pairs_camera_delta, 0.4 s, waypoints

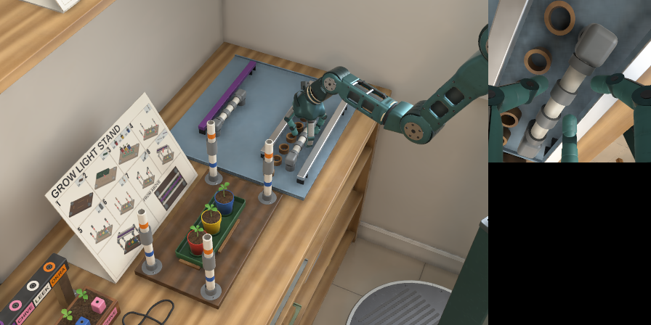R 188 -83 1867, 0 70 71, 91 30 -30, 54, tips 0 -35 152, 30 18 152, -30 18 152. Base. Camera 1327, 0 -70 -71

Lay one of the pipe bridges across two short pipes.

position x=+0 y=+4 z=+4 rotation rx=+0.0 ry=+0.0 rz=+0.0 grip=+1 thumb thumb_x=+0 thumb_y=+0 thumb_z=+0 index index_x=+0 index_y=+0 index_z=+0 middle middle_x=+0 middle_y=+0 middle_z=+0 | base forward=+0 left=+0 turn_left=+0.0
